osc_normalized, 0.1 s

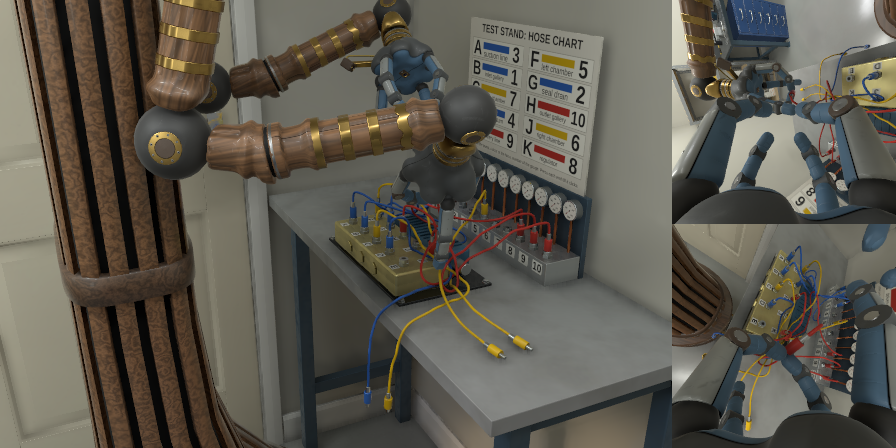R 393 -197 1052, 19 68 -71, 96 -27 0, 0, tips 0 -9 161, 115 0 177, 0 9 161, -115 0 177. L 427 -80 1173, -24 -79 -57, -56 59 -59, 52, tips 0 36 179, 36 0 179, 0 -36 179, -36 0 179. Camera -202 -1204 1485, 35 86 -38, 92 -39 -3

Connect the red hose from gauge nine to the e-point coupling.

[0.000, 0.000, 0.000, 0.000, 0.000, 0.000, 1.00, 0.000, 0.000, 0.000, 0.000, 0.000, 0.000, 0.000, 0.000, 0.000, 0.000, 0.000, 0.000, -0.018, -0.054, -0.055, 0.000, 0.000, 0.000, 0.46, 0.000, 0.000, 0.000, 0.000, 0.000, 0.000, 0.000, 0.000, 0.000, 0.000, 0.000, 0.000]
